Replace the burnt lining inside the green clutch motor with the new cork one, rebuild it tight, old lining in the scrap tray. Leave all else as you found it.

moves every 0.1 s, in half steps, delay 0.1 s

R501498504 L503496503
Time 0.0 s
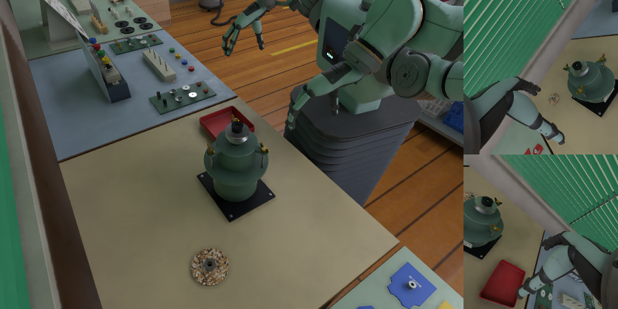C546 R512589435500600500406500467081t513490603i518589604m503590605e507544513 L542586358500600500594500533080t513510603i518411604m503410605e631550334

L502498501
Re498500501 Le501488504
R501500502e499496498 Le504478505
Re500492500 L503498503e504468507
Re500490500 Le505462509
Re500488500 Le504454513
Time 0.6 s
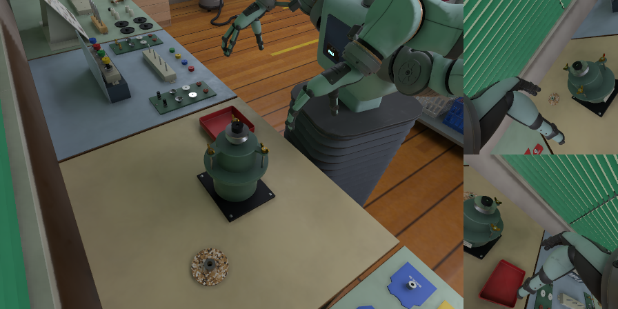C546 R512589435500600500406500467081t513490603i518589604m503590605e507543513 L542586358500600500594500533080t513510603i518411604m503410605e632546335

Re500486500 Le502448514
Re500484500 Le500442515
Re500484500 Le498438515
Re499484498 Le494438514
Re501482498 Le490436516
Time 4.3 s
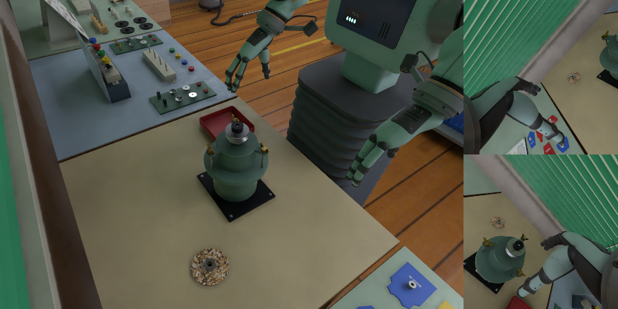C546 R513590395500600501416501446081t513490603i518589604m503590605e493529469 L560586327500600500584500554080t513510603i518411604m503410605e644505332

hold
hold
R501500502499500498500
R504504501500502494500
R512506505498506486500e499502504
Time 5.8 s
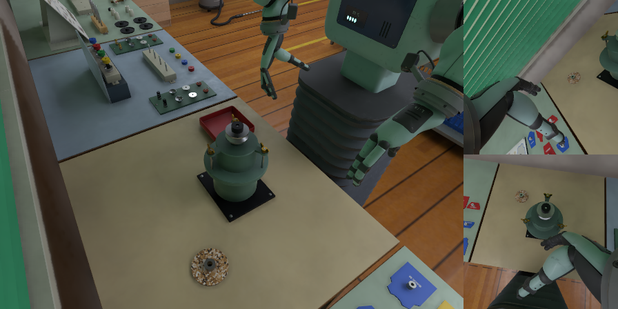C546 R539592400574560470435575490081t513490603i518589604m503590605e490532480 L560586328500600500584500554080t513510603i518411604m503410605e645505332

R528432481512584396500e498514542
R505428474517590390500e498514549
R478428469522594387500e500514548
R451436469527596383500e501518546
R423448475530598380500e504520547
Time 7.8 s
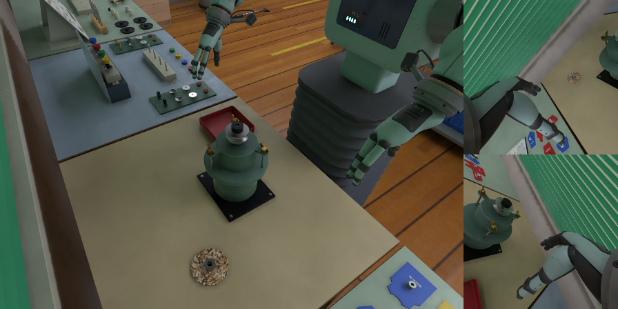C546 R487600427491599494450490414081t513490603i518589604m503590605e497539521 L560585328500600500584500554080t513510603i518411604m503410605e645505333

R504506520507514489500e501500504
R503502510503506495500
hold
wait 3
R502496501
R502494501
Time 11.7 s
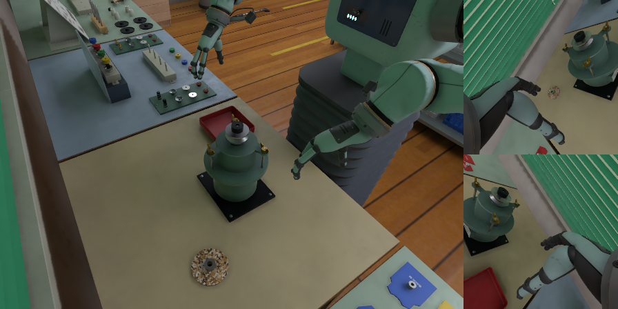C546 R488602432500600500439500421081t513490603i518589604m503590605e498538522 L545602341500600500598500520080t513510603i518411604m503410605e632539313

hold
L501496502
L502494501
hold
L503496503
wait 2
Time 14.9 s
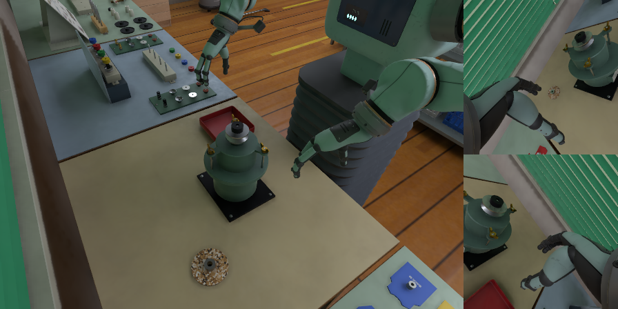C546 R493602419501600500426500433061t513502605i520574605m505577605e491542506 L545602341500600500598500521080t513510603i520411604m505411605e632539313

R532498421500532500500t500505500i500495500m500495500
R533498423498534501500t500504500i500497500m500496500
R531498424498534501500t500504500m500497500
R531498424500532500500t501521496i499490498m500489497
R530498426500530500500t500501500i500499500m500499500
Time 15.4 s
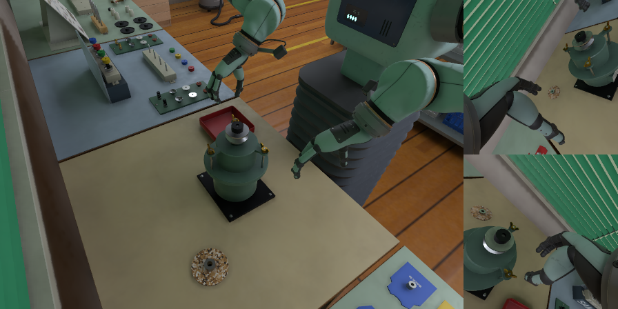C546 R501602397500600500409500460041t513512605i520565605m505566605e490542472 L545602340500600500598500521080t513510603i520411604m505411605e632539313

R528496433498528501500t500497500
R520498450499522502500
R513498469498514501500
R507496488498508501500
hold
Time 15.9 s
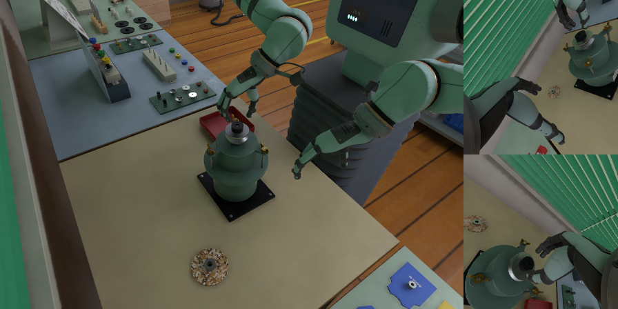C546 R507603380500600501402500482037t513515604i520564605m505564605e498539450 L545602340500600500598500521080t513510603i520411604m505411605e632539313

hold
hold
hold
hold
R499518504
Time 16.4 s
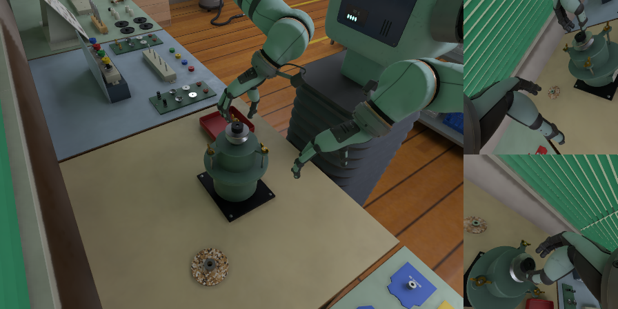C546 R507602380500600500401500483038t513514604i520564605m505564605e499539449 L545602340500600500598500521080t513510603i520411604m505411605e632539313

R496538507499498498500
R496538507
R499526504
R501512504
hold
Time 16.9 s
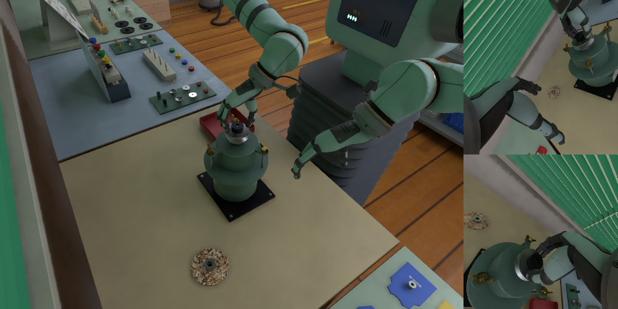C546 R506610380501600500402501482038t513514604i520564605m505564605e498545449 L545602340500600500598500521080t513510603i520411604m505411605e632539313

hold
R501498502
R501496502t500503500i500497500m500497500
Rt500505500i500495500m500495500
Rm500495500
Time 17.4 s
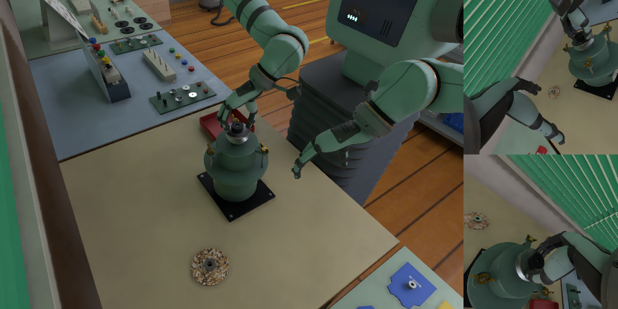C546 R507610380500600500402500482037t513515604i520564605m505564605e498545449 L545602340500600500598500521080t513510603i520411604m505411605e632539313

R501496504t500504500i500495500m500495500
Rt500504500i500495500m500495500
R501496504i501500500m500499500
Rt500504500i500501500m500501500
Rt499500500i500498500m500498500
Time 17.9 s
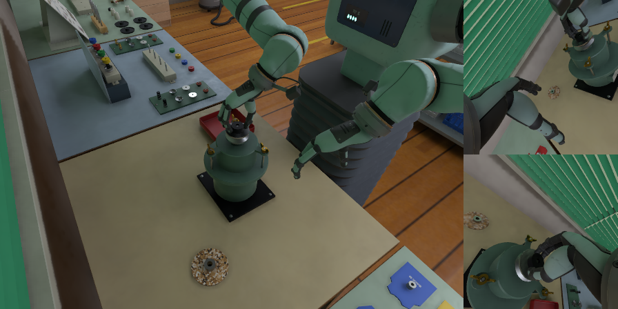C546 R506610380500600500402501482026t513521604i520559606m505559606e498545449 L545602340500600500598500521080t513510603i520411604m505411605e632539313

Rt500505499i499494499m500494499
Rt501511497i499491498m500491497
Rt501515495i499490497m500491496
Rm500492497
Rt501515496i499491498m500492497
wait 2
R501496502t502523492i498487496m499488495
Rt503527489i497485495m499485494
R501496502t503528489i497485495
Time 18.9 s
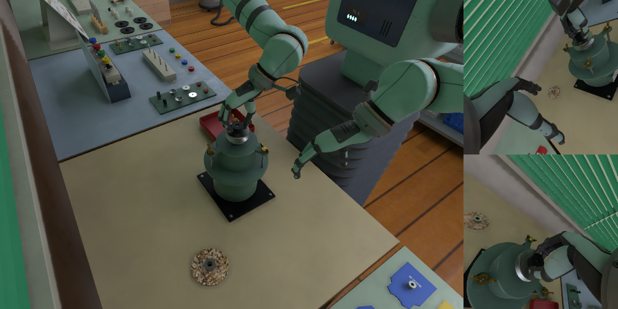C546 R506610380501600500402501482021t513523604i521557605m505557605e498545449 L545602340500600500598500521080t513510603i520411604m505411605e632539313

R499496502500496500500
R499496502500476500500
R501496502500454500500
R501496502498442501500
R499496504498440501500t501525490i499488496m500487495
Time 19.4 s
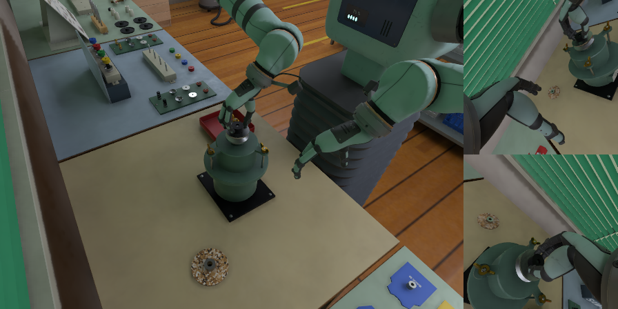C546 R506610380500600501409501459020t515523604i520555605m504556605e496547454 L545602340500600500598500521080t513510603i520411604m505411605e632539313

R499498504500440500500t499528488i499487496m500487495
R501498502500440500500
R501498502499440498500t494527489
R501496504499444498500
R499496504498466501500t490525489
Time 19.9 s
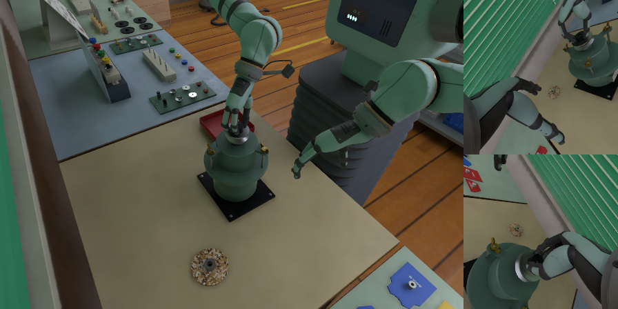C546 R506610380500600501444501417016t522526604i521554605m503555605e491552467 L545602340500600500598500521080t513510603i520411604m505411605e632539313

R499496504498488501500
Rt488524489m501486493
hold
R497498505t488523489i498492497
hold
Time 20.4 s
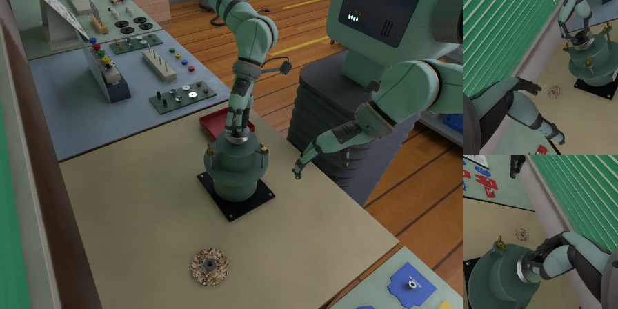C546 R507610379500600500453500411014t520527603i520551604m504556605e491553470 L546602340500600500598500521080t513510603i520411604m505411605e632539313

R495496506500500500500
hold
R494498506500502500500t490519492i499494498m501486495
R492496507502528499500t495508497i500497499m501494498
R490496507502560499500t501500500i500501500m499500500
R490498507500578500500t500499500i500501500m499501500
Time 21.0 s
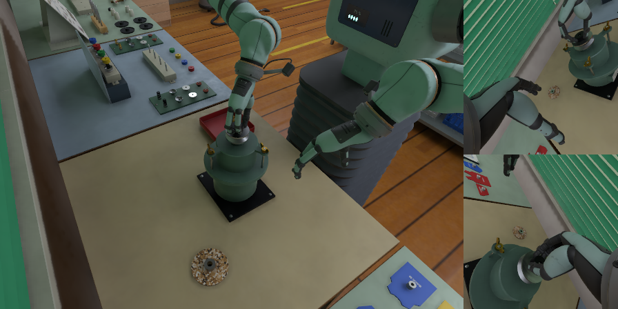C546 R507610379500600500441500419016t518526604i520551604m505558606e491553468 L546602340500600500598500521080t513510603i520411604m505411605e632539313

R492498509500582500500t501500500i499502500
R496498507501582502500t500500499i499501499m500501499
R499496504501578502500t499498499i499502499m500504499e532468427
R501496502501552502500t496496500i499505500m501505500
R502496501501520502500t495496500i499505501m501502500
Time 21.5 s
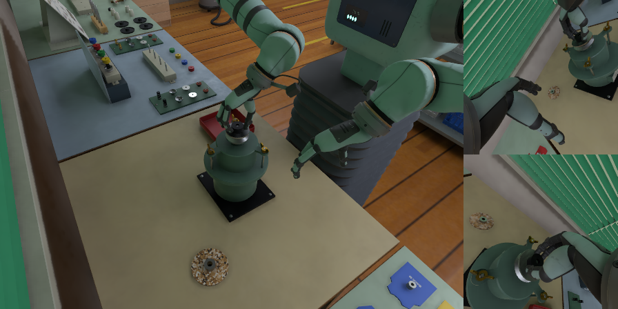C546 R506610380500600500402500478027t518520604i520557604m504560605e497548452 L545602340500600500598500521080t513510603i520411604m505411605e632539313

Rt494497500i500505501
Rt496501500i500501500m501499500
Rt499505500i500496500m501496500
Ri500496500
Ri500496500m500496500
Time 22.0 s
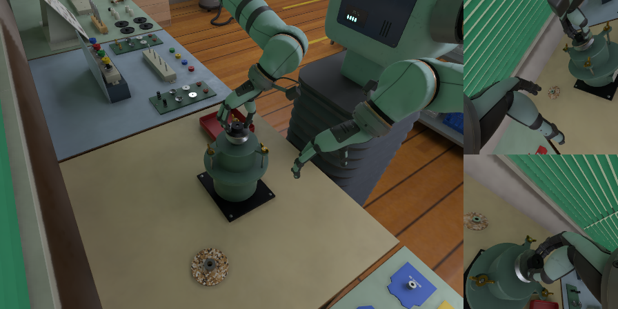C546 R506610380500600500402500482028t512519604i520560605m505560605e498546449 L545602340500600500598500521080t513510603i520411604m505411605e632539313

Rt500498500i500496500m500496500
Rt501501500i500499500m500499500
Rt502513497i500495499m500495498
Rt503524493i499490497m499490496
R501496504500498500500t503528490i498487496m499487495
R501496502500480500500
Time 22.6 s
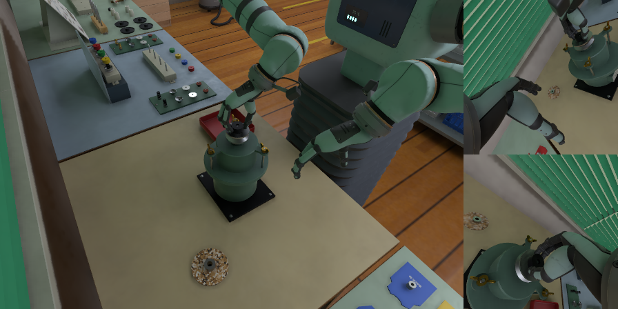C546 R506610380500600500402500482022t513522604i520557605m505557605e498546449 L545602340500600500598500521080t513510603i520411604m505411605e632539313

R499496502500456500500t503527489i498486495m500485494
R499496504500444500500
R499496504499442498500t501527489i499487496
R499496504499440498500
R501498502498440501500t496526489m500488495
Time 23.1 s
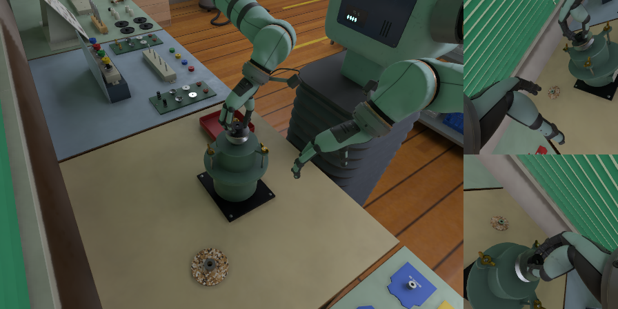C546 R506610380501600501419501442019t519523604i520555605m505555604e494550459 L545602340500600500598500521080t513510603i520411604m505411605e632539313

R501498502498440501500
R501496504500442500500t491526489
R501496504500460500500
R499496504499482498500t488524490m501487494
hold
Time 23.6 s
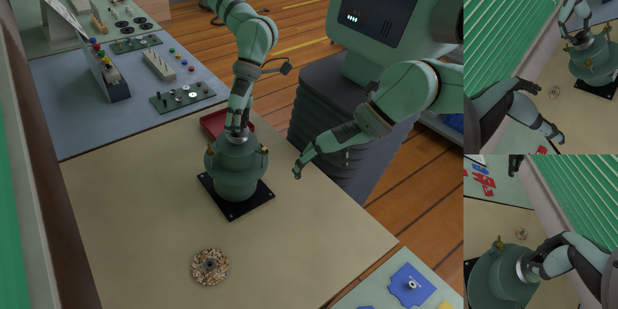C546 R507610379500600500453500412014t520527603i520552604m504556605e491554469 L546602340500600500598500521080t513510603i520411604m505411605e632539313

Rt489522490i499493497m500486494
R497498505
R497498505500500500500t488522490
hold
hold
R494496506500506500500t490521491i499495499
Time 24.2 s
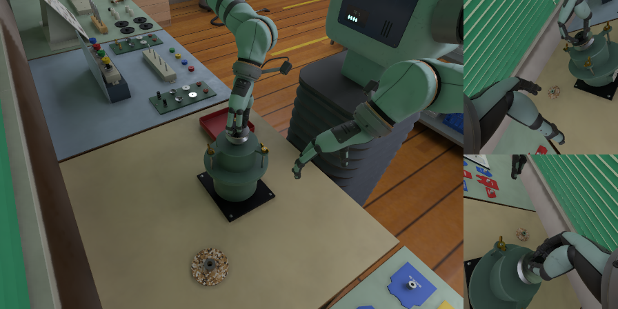C546 R508611379500600500454500411014t518527603i520550603m504556605e491554469 L545602340500600500598500521080t513510603i520411604m505411605e632539313

R492496509500536500500t494510497i499498500m500493498
R490496509500566500500t501500500i500501500m500499500
R490496507500578500500t501499500m500500499
R490498509501580502500t501499499i500501499m499500499
R494498508501582502500t500500499i499501499m500501499
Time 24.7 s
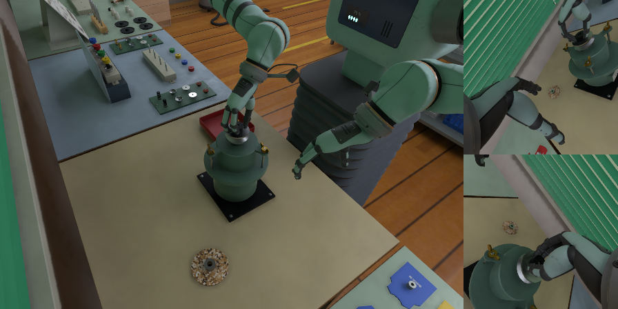C546 R507610379501600500423501436020t518523604i521553604m505559606e493553462 L545602340500600500598500521080t513510603i520411604m505411605e632539313

R499496504501576502500t500500499i499501499m500503500
R502496501501546502500t497497500i499504500m500503500
R502496501t496497500i499506501m501502500
R501496504500502500500t494497501i499506502
Rt496501501i500501502m501498501
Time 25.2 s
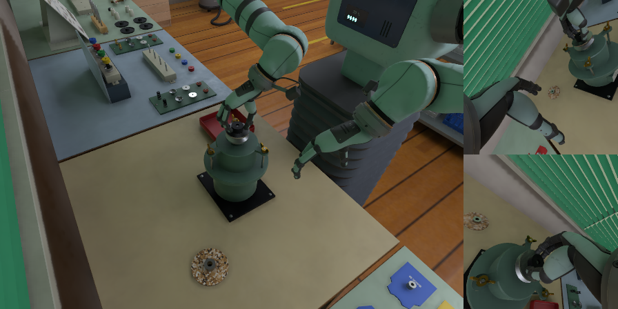C546 R506610380500600500402500482029t516518604i520559604m505561605e498548450 L545602340500600500598500521080t513510603i520411604m505411605e632539313

Rt498504501i500497501m500496501
Rt500506500i500494500m500496500
Rt500506500i500493500m500494500
Rt500501500i500493500m500497500
Rt501507499i500496499m500497499
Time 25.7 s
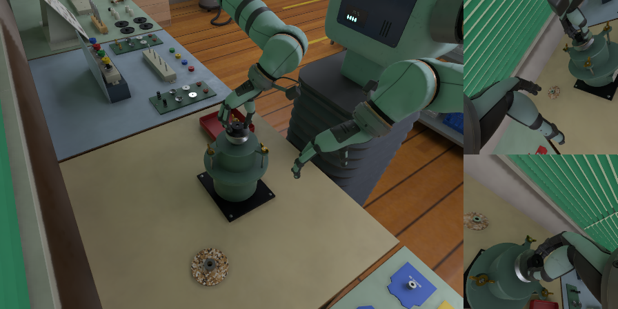C546 R506610380500600500402500482025t512520605i520558606m505558606e498548450 L545602340500600500598500521080t513510603i520411604m505411605e632539313

Rt502521494i499490497m500491496
Rt504533486i498485494m499485493
R501498504500496500500t505535484i497483494m499484493
R501498502500476500500t505535484i497482493m499483492
R499496502500454500500
R499496504500442500500m500482492
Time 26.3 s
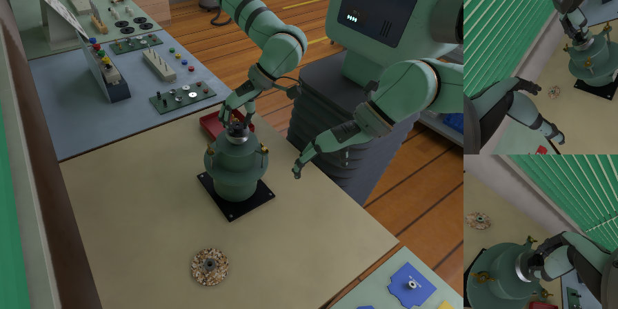C546 R506610380500600500403500474020t513523604i520555606m504556605e497549452 L545602340500600500598500521080t513510603i520411604m505411605e632539313

R499498504498440501500t502531486i497484494m500484493e480516550
R501496502498440499500t499533484i497483494m500484493
R501496502499440498500
R501496502500440500500t494533484i498482493
R501496502500444500500t492532485
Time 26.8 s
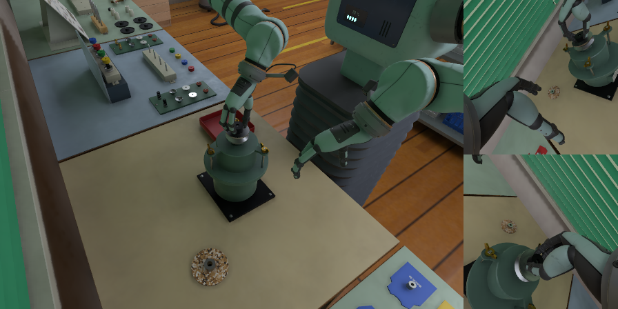C546 R506610380500600500431500427018t522524604i519555605m504554605e492554465 L545602340500600500598500521080t513510603i520411604m505411605e632539313

R503496503498464501500
Rt489532485
hold
Rt488532484
hold
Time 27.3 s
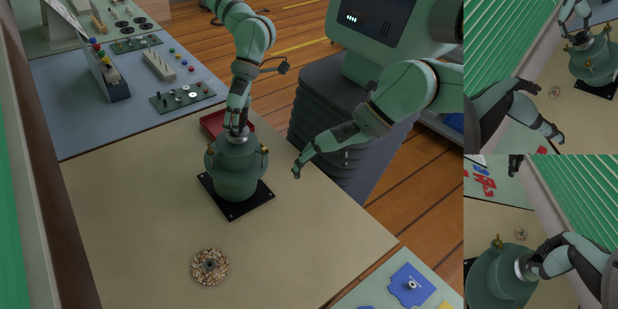C546 R506610380499600500453499412017t522524604i519555605m503554605e491555470 L545602340500600500598500521080t513510603i520411604m505411605e632539313

Rt488532485
R497498503501518498500t495517494i499491497m501491496
R495498504501550498500t506501500i500501500m499498500
R493498504500572500500t509500500i499503501m499499500
R495498506501578502500t507500500m499499500
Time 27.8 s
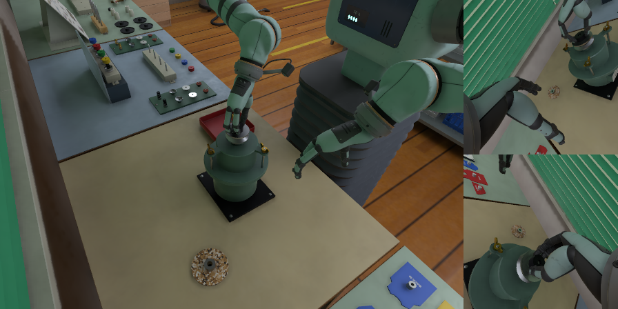C546 R507610380501600500439501421021t513523604i520554605m504557605e491555467 L546602340500600500598500521080t513510603i520411604m505411605e632539313

R499496504501580502500t503500499i499502500m500501499
R502496501501580502500t502500499i500502499m500502499e530468428
R502498501501560502500t498496499i500506499m500505500
R502496501500528500500t495496500i501505500m501504501
R501496504500508500500t494497500i501503500
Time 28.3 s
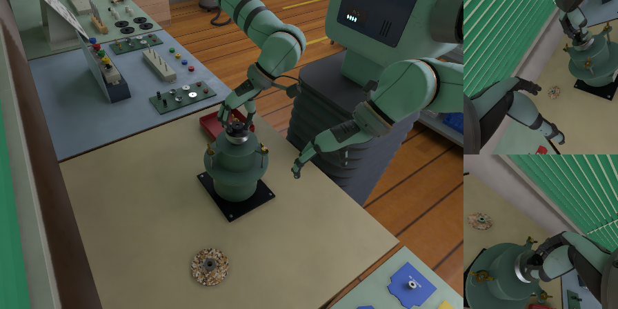C546 R506610380500600500402500479027t520519604i519559605m503558605e497549451 L545602340500600500598500521080t513510603i520411604m505411605e632539313

Rt495500500
Rt497505500i500495500m501495499
Ri500496500
Ri500496500m501494499
Rt499499500i500496500m500496500
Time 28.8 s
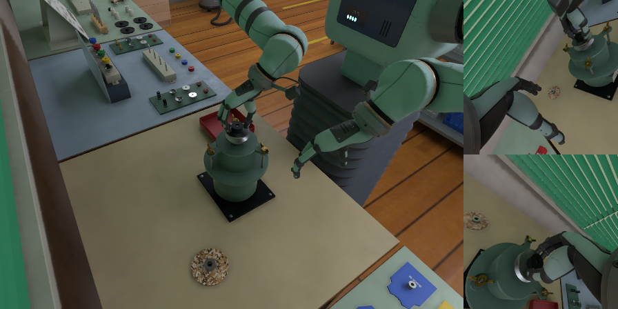C546 R506610380500600500402500483027t513519604i520559605m505558605e498548450 L545602341500600500598500521080t513510603i520411604m505411605e632539313

Ri500496500m500501500
Ri500495500
Rt500507499i499497499m500497499
Rt502522494i498491497m500489496
Rt502524493i498490497m500488496
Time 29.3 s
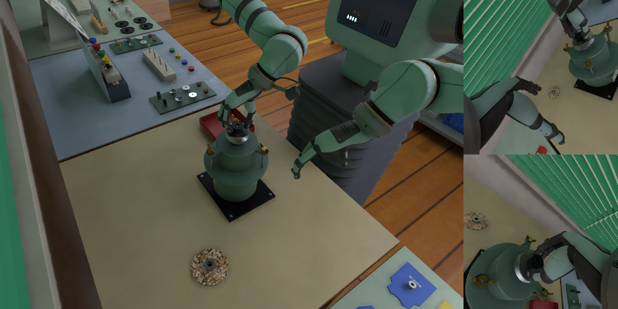C546 R506610380500600500402500483025t513518604i520555605m505557605e498548450 L545602340500600500598500521080t513510603i520411604m505411605e632539313

Rt502525491i498488496m499488495
R501498504500486500500t502526491i498487496m499487495
R501498502500462500500t502525491
R499496504500446500500t502527490i499486495m500486494
R499498504499442498500t502530487i499484494m500485493
